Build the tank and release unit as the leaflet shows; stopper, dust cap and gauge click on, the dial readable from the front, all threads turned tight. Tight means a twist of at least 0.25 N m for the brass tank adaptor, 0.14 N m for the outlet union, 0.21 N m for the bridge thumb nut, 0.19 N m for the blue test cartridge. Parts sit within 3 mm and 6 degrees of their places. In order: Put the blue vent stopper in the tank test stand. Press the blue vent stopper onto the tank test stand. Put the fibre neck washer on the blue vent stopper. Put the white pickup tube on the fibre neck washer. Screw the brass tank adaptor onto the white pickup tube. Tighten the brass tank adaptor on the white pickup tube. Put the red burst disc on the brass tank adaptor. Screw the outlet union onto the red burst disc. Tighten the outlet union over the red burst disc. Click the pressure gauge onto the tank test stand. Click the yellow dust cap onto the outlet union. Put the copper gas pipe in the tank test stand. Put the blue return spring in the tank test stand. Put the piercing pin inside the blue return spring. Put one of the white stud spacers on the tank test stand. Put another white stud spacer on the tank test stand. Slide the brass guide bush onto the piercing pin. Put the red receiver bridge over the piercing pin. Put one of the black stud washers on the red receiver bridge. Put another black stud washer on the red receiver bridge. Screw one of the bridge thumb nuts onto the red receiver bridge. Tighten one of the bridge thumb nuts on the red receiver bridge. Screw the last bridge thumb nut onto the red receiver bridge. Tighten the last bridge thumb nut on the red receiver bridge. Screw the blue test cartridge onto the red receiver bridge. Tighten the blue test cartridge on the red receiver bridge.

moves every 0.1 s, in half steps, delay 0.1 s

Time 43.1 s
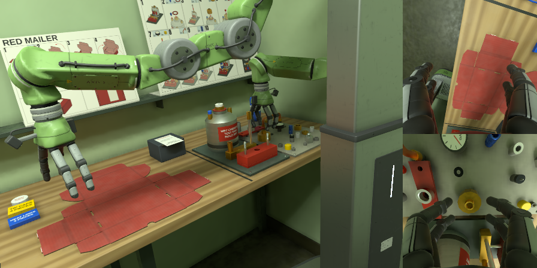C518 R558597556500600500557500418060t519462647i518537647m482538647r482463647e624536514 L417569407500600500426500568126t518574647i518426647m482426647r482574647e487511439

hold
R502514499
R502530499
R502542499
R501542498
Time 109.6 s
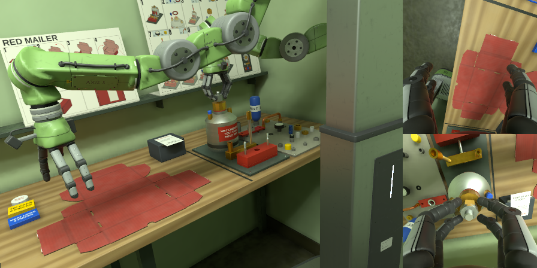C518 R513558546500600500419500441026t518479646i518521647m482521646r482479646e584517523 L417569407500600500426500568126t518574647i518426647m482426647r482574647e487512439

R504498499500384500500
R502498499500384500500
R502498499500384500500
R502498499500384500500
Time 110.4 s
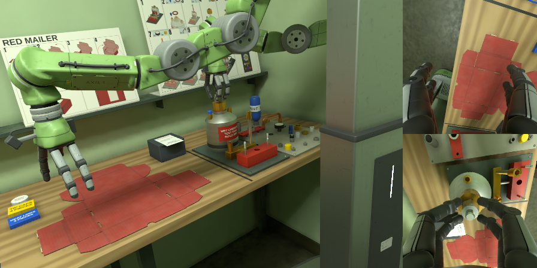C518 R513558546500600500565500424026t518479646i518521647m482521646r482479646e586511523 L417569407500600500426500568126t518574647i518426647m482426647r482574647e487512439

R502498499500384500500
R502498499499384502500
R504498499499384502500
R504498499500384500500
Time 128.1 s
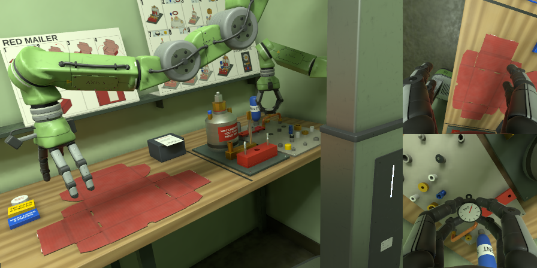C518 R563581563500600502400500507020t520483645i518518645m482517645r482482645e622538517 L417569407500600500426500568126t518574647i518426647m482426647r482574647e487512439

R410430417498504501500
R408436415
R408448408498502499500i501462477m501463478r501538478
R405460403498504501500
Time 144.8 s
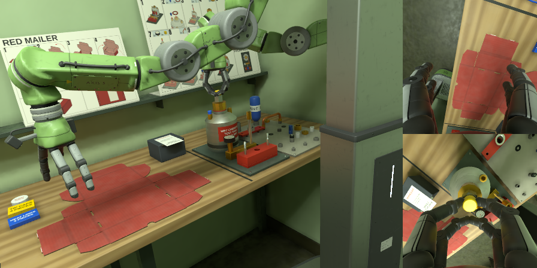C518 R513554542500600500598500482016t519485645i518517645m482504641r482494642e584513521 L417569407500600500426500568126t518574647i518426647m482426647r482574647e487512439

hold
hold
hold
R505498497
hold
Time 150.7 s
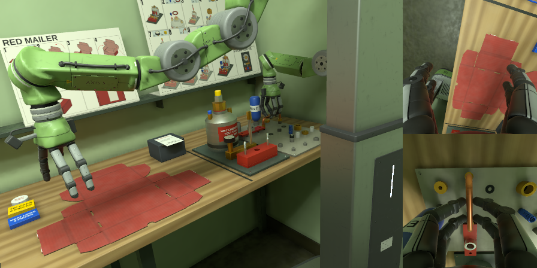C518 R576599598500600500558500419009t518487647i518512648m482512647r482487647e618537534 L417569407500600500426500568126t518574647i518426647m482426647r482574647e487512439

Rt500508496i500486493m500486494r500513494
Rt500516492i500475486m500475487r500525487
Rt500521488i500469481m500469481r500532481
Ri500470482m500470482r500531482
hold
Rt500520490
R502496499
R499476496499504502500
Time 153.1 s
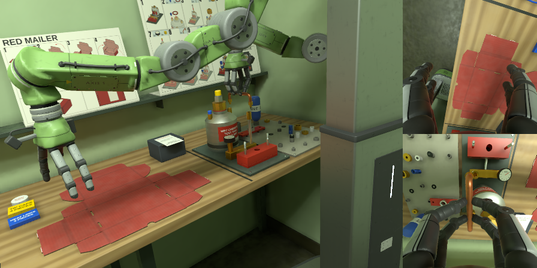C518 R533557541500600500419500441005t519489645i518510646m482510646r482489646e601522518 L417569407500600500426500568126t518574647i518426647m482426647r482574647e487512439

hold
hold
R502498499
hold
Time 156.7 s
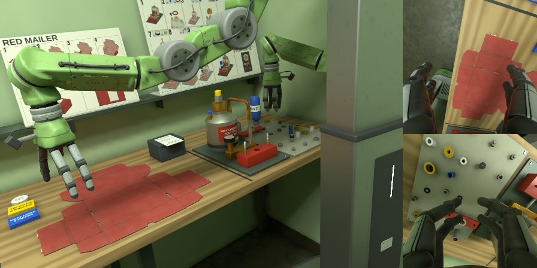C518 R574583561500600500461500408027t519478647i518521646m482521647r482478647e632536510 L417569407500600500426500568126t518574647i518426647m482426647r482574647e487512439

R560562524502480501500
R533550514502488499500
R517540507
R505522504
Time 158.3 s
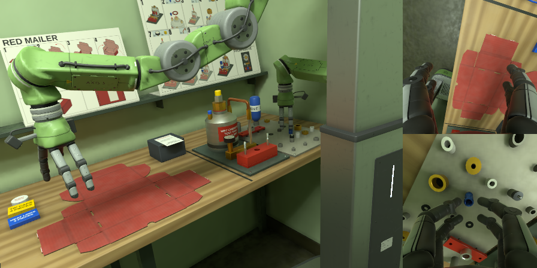C518 R585603565500600500474500404027t519478647i518521646m482521647r482478647e636540507 L417569407500600500426500568126t518574647i518426647m482426647r482574647e487512439

hold
hold
R502500499500498500500t500504500i500498500m500497500r500503500
Rt500506500i500492500m500492500r500508500
Rt500506500i500493500m500495500r500505500
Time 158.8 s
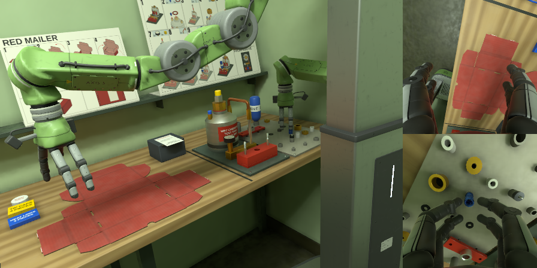C518 R585603565500600500474500403021t519482647i518519647m482519647r482481647e636540507 L417569407500600500426500568126t518574647i518426647m482426647r482574647e487512439

R502500501t500506500m500495500r500505500
R502500501500498500500t500502500i500499500m500499500r500501500
Rt500505497i500492497m500493497r500507497
Rt500509496i500485494m500487495r500513495
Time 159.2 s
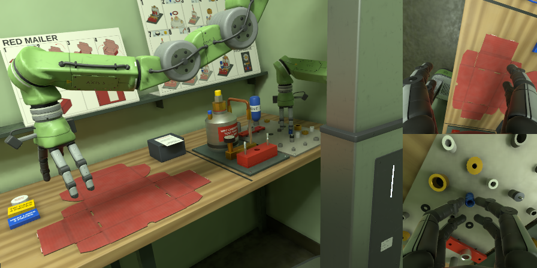C518 R585603565500600500475500403015t519485647i518516647m482514646r482486646e635540507 L417569407500600500426500568126t518574647i518426647m482426647r482574647e487512439

R502496499500498500500t500512494i500481492m500484493r500516493
R502478499t500512495
R498456493499498502500t500514495i500481493m500490496r500510496
R480448469499490502500i500481492
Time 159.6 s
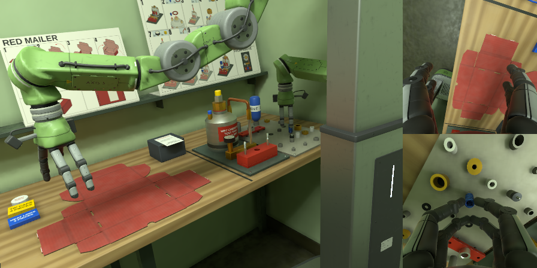C518 R584599565500600500476500403012t519486646i518514646m482506643r482494643e636539507 L417569407500600500426500568126t518574647i518426647m482426647r482574647e487512439

R464452439500480500500t500514494i500480491m500490495r500511495
R448458416500472500500
R441460402500470500500t500495503i500507504m500506503r500494503
R440462399498470499500t500495503
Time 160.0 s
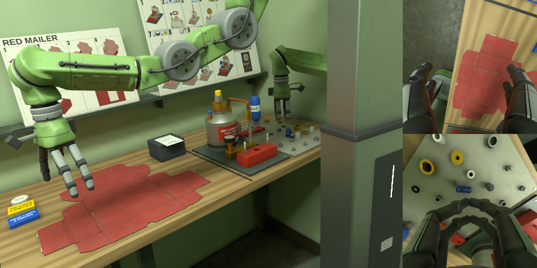C518 R575590549500600501493501400000t519492644i518506643m482507644r482494644e638537505 L417569407500600500426500568126t518574647i518426647m482426647r482574647e487512439

R461474434498480499500i500506503
R486490475
R501500498498498501500
R502500501
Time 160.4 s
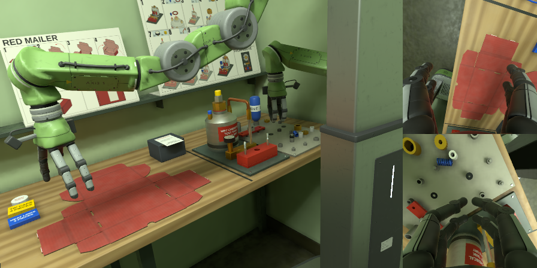C518 R570587541500600501502501400007t519489647i518511646m482511646r482489646e637537506 L417569407500600500426500568126t518574647i518426647m482426647r482574647e487512439

hold
hold
R517502513500502500500t500499500i500501500m500501500r500499500
R535508529t500493500i500507500m500507500r500493500
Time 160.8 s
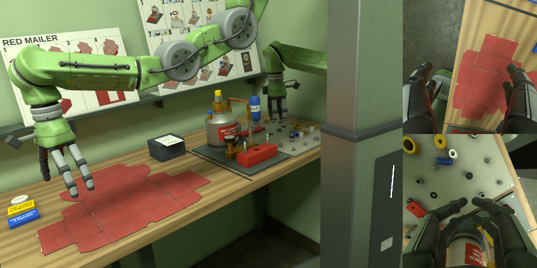C518 R570587541500600500502500400007t519488647i518512646m482512646r482488646e638537505 L417569407500600500426500568126t518574647i518426647m482426647r482574647e487512439

R553520547500504500500t500490500i500510500m500510500r500490500
R564530558500506500500
R566534559500506500500
R560534551
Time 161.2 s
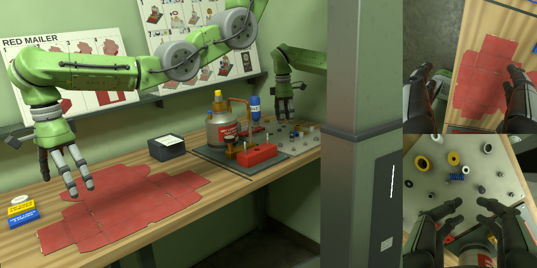C518 R582592552500600499499499400026t519479647i518521646m482521646r482479646e640537503 L417569407500600500426500568126t518574647i518426647m482426647r482574647e487512439

R541532537502502499500
R525528522
R510518509502502501500
hold
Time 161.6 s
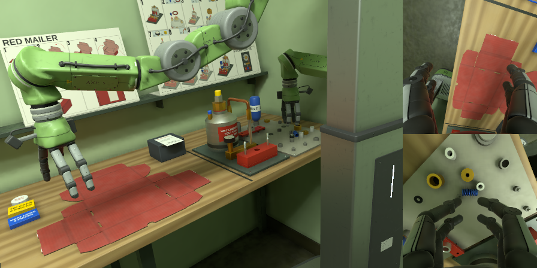C518 R588598558500600500497500400027t519479647i518521646m482521646r482479646e641539501 L417569407500600500426500568126t518574647i518426647m482426647r482574647e487512439

R502500501
hold
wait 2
R502506499501504498500t500494500i500506500m500506500r500494500
R502512499501508498500t500491500i500508500m500509500r500491500
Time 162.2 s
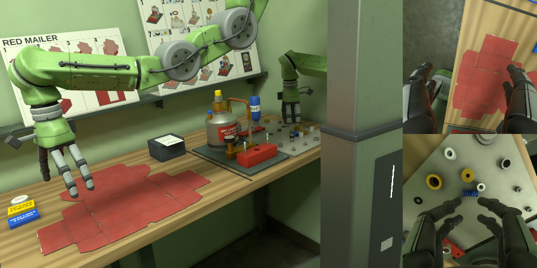C518 R588598558500600500496500400030t519477647i518523647m482523646r482477646e641539501 L417569407500600500426500568126t518574647i518426647m482426647r482574647e487512439

R501518498t500493500i500507500m500507500
R500522500r500496500
R502526501
R502526499
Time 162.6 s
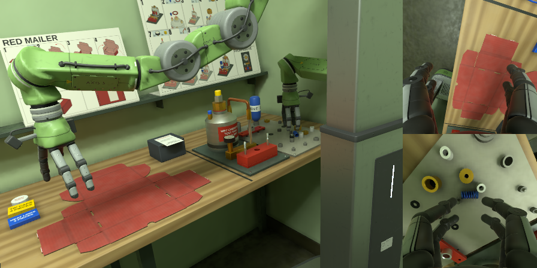C518 R588603557501600500494500400043t519470647i518529647m482529646r482470646e641540502 L417569407500600500426500568126t518574647i518426647m482426647r482574647e487512439

R502526499
R502526501
R502524501
R502518501
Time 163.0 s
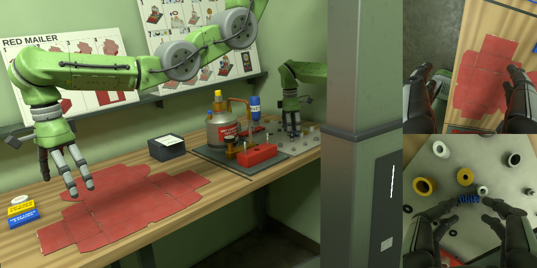C518 R588608557501600500494500400044t519470647i518530647m482530646r482470646e641541502 L417569407500600500426500568126t518574647i518426647m482426647r482574647e487512439

R502514499
R502508501
R502504501
hold
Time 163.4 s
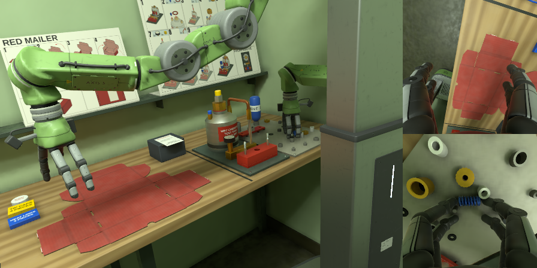C518 R588610557500600500494500400044t519470647i518530646m482529646r482470646e640541502 L417569407500600500426500568126t518574647i518426647m482426647r482574647e487512439

hold
Rt500506500i500495500m500495500r500505500
Rt500511500i500489500m500489500r500511500
Rt500511500i500488500m500489500r500512500
R502500501500498500500t500503499i500496499m500496499r500504499
Rt500507497i500489496m500493497r500507497
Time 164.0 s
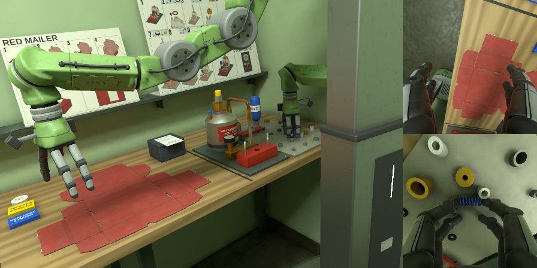C518 R588610557500600500494500400030t519478647i518524647m482520646r482480646e640541502 L417569407500600500426500568126t518574647i518426647m482426647r482574647e487512439

Rt500512495i500481493m500487494r500513494
Rt500513495i500480493m500486495r500514495
R502500501500498500500t500515495i500479493m500488496r500511496
Rm500494498
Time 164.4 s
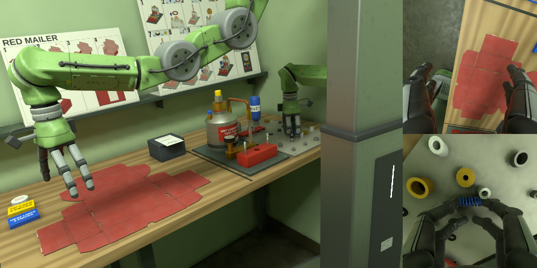C518 R588610558501600500494500400028t519479646i518522646m482507641r482493641e640541502 L417569407500600500426500568126t518574647i518426647m482426647r482574647e487512439

Rm500497499r500503499
R501496498
R500490500499498502500
R498480499
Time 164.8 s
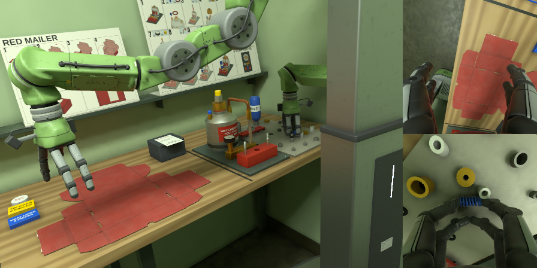C518 R588610557500600500496500400027t519480646i518522646m482506641r482493641e640541502 L417569407500600500426500568126t518574647i518426647m482426647r482574647e487512439

R492472498500494500500
R471478493500476500500
R448490491500458500500
R436500490498452499500
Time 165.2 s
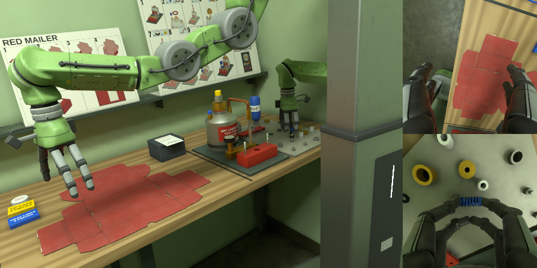C518 R582606556500600500511500401026t519480646i518522646m482506641r482493641e638540504 L417569407500600500426500568126t518574647i518426647m482426647r482574647e487512439

R439502488498454501500
R453508490499464502500
R471512493499476502500
R488516497499488502500
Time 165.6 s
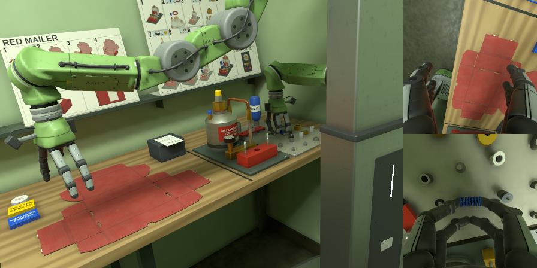C518 R571607554501600500537500407026t519480646i518522646m482506641r482493641e633541509 L417569407500600500426500568126t518574647i518426647m482426647r482574647e487512439

R498516499
R502512499
R504508501
hold
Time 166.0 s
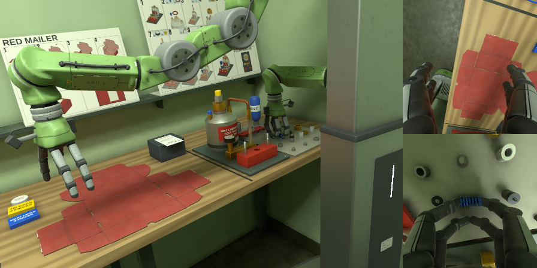C518 R571610554500600499539499408026t519480646i518522646m482506641r482493641e633541509 L417569407500600500426500568126t518574647i518426647m482426647r482574647e487512439

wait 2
Rt500510497i500484495
R502498499500498500500t500503499i500495499m500499500r500501500
Rt500499500i500501500m500501500r500499500
Rt500499500m500501500r500499500
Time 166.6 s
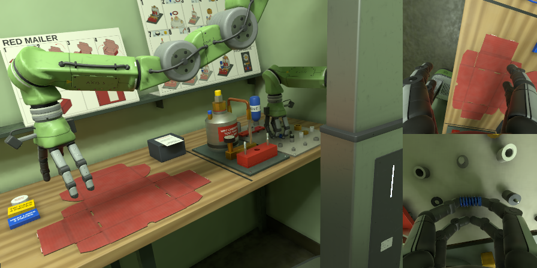C518 R571610554500600499539500408028t519479646i518522646m482507641r482493641e633541509 L417569407500600500426500568126t518574647i518426647m482426647r482574647e487512439

R500500500500498500500t500499500i500501500m500502500r500498500
Rt500498500i500502500m500503500r500497500
Rt500495500i500505500m500509502r500491502
Rt500491500i500509500m500516504r500484504
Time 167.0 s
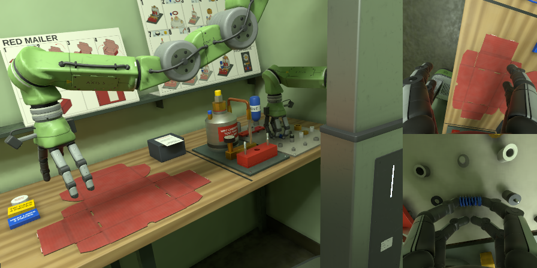C518 R571610554500600499540499408033t519476646i518525646m482509641r482490641e633541509 L417569407500600500426500568126t518574647i518426647m482426647r482574647e487512439

Rm500516504r500484504
Rt500497500i500504500m500512503r500488503
Rt500501500m500507501r500493501
Rm500504501r500496501
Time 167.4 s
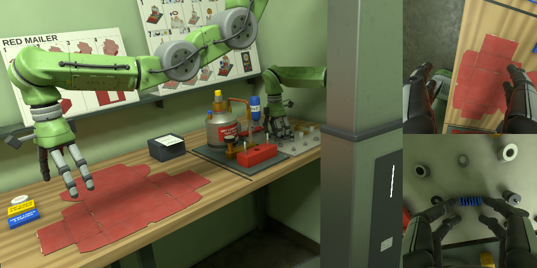C518 R571610554500600499540499408048t519469647i518533646m482526646r482473646e633541509 L417569407500600500426500568126t518574647i518426647m482426647r482574647e487512439

hold
R502498501500498500500
Ri500499500m500501500
Ri500497500r500499500
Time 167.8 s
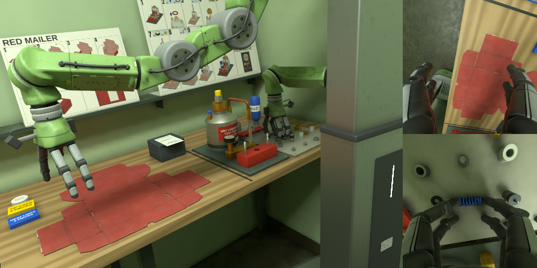C518 R571610554500600499541499409047t519470647i518533646m482529646r482471647e633541509 L417569407500600500426500568126t518574647i518426647m482426647r482574647e487512439

hold
R502500499
hold
R502496499
R504478499502496501500
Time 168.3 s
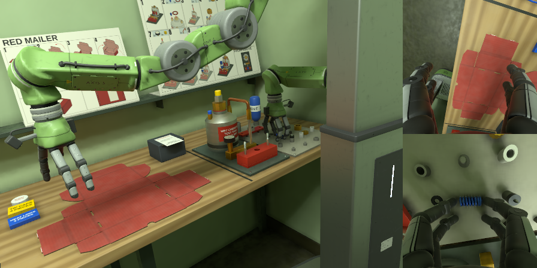C518 R571610554500600499541499409044t519470647i518530647m482530646r482470647e633541509 L417569407500600500426500568126t518574647i518426647m482426647r482574647e487512439

R504462499505488504500
R505464497515468505500
R509476496527450506500
R512484493540440507500
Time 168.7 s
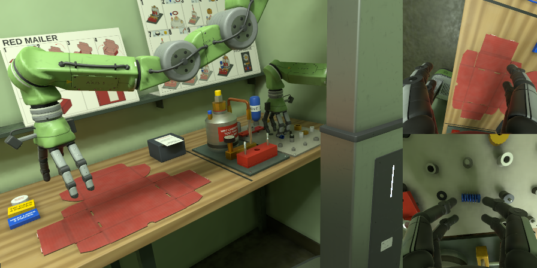C518 R571604554497600507554507416044t519470647i518530647m482530646r482470647e638540505 L417569407500600500426500568126t518574647i518426647m482426647r482574647e487512439

R512486493548438508500
R512488493553440503500
R512490493556444500500
R510492495559450497500
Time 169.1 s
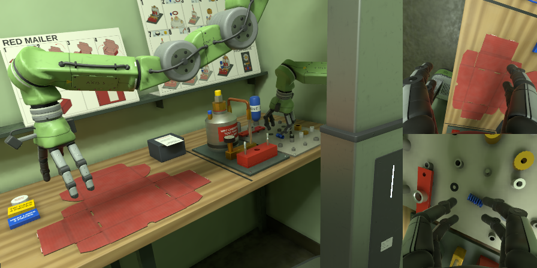C518 R573601554485592536582532453044t519470647i518530647m482530646r482470647e655539498 L417569407500600500426500568126t518574647i518426647m482426647r482574647e487512439

R509492496564454496500
R507492496565456492500
R510494495565458486500
R509496496565460477500
